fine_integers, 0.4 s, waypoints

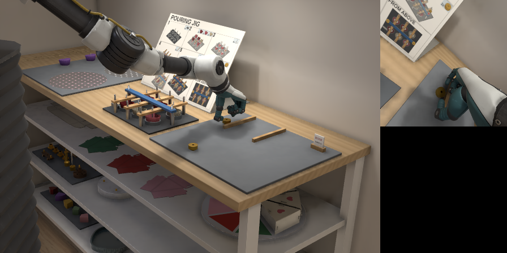R 369 -699 823, -1 0 -100, 78 -63 0, 25, tips 16 19 106, 17 75 107, 6 44 74, -10 40 66, -22 39 60. Base. Camera -1212 -770 1447, 92 11 -38, 13 -99 1
36882,-69940,82326,-28308,-13580,73,2538,1635,1887,10608,1677,7486,10740,604,4366,7398,-982,3986,6634,-2166,3896,5965,0,0,0

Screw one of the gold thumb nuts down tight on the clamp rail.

37010,-69989,80536,-28312,-13573,68,2565,1631,1884,10606,1677,7473,10735,659,4317,7377,-986,3978,6636,-2134,3903,5927,-8,-11,0
